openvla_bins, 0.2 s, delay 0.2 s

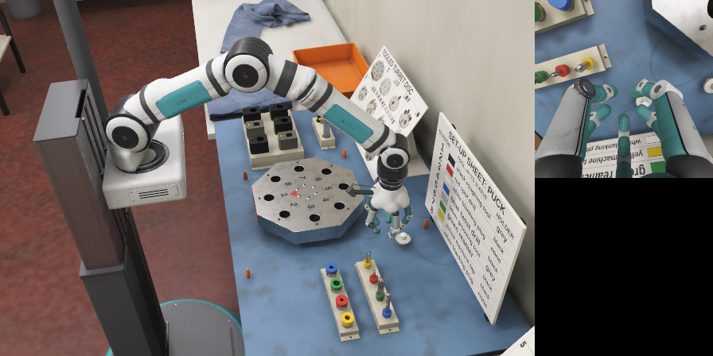R 320 129 1498, 5 77 64, 87 -35 35, 40, tips 0 -28 146, 27 -9 147, 16 23 147, -16 23 147, -27 -9 147. Base. Camera 1192, -6 -77 -64

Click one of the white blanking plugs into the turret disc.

144 130 145 128 134 133 64 128 128 128 128 128 128 128 128 128 128 128 128 128 128 128 128 128 128
